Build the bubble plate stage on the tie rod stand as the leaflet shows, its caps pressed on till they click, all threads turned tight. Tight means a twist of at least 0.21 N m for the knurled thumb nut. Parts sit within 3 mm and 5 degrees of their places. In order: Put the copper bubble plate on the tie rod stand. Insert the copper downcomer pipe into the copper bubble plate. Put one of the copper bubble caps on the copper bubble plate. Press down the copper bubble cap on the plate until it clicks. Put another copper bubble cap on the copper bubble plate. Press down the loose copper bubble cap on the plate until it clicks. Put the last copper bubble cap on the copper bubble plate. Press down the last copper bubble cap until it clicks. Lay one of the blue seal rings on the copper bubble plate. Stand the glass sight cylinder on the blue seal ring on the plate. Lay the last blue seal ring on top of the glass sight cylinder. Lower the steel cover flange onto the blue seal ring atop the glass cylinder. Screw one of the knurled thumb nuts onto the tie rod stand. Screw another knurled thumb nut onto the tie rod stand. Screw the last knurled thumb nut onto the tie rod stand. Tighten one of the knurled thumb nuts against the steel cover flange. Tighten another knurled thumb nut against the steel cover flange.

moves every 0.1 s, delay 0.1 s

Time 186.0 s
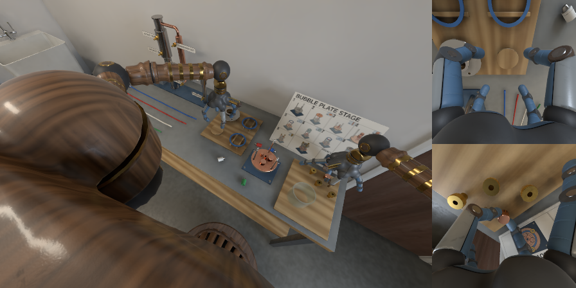C555 R646690328500600500552500585021t500480678i635500666m500520678r365500666e662596227 L508667410500600500520500402117t500568679i568500679m500432679r432500679e411582375

Ri492500505r508500505
R500497499i492500505r508500505
R500489499i492500505r508500505
R499479499i491500504r509500504
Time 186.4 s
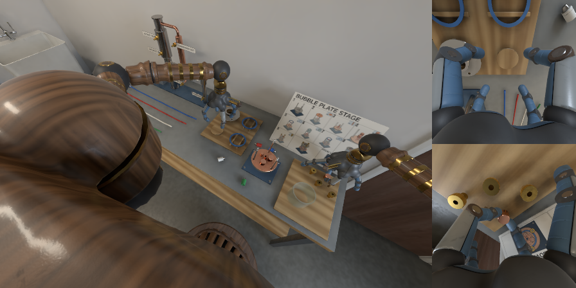C555 R646689328500600500552500585021t500480678i625500672m500520678r375500672e662596227 L508667410500600500520500402117t500568679i568500679m500432679r432500679e411582375

R496470503500501500500i492500504r508500504
R490464510e501482513
R478463521500501500500e497482526
R467466531500502500500e491486539
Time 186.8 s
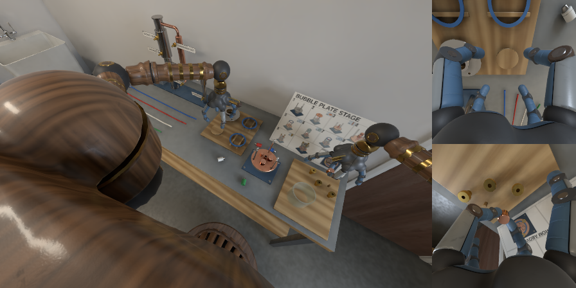C555 R642676332500600501553499585020t500480678i616500677m500520678r384500677e663590229 L508667410500600500520500402117t500568679i568500679m500432679r432500679e411582375

R459468533e487488544
R455468531500501500500e485487544
R450469526500502500500e484488541
R447471520e483489538
